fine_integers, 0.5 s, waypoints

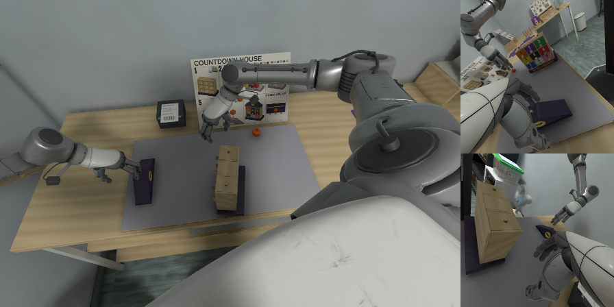R 575 -287 141, 0 -1 -100, -3 100 -1, 60, tips 12 13 134, 26 89 135, 7 89 135, -11 43 71. L 604 76 117, 0 0 -100, 29 96 0, 74, tips 11 -6 134, 26 -96 136, 7 -96 136, -11 -43 71. Base. Head -33 55. Camera 117 -41 758, 47 -31 -82, -55 -84 0
57531,-28733,14146,537,-31362,105,5994,1235,1263,13405,2594,8886,13536,723,8867,13546,-1059,4331,7103,60382,7559,11707,-4578,-31035,44,7445,1121,-569,13423,2585,-9636,13564,701,-9632,13577,-1066,-4328,7122,0,0,0,-5818,9617

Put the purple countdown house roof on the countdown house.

57512,-28751,14150,590,-31382,64,6007,1235,1260,13404,2592,8871,13535,722,8929,13548,-1060,4315,7105,62115,1958,10661,-6834,-30714,-48,7431,1137,-586,13423,2581,-9583,13558,699,-9626,13579,-1060,-4328,7143,9,17,5,-5812,9617
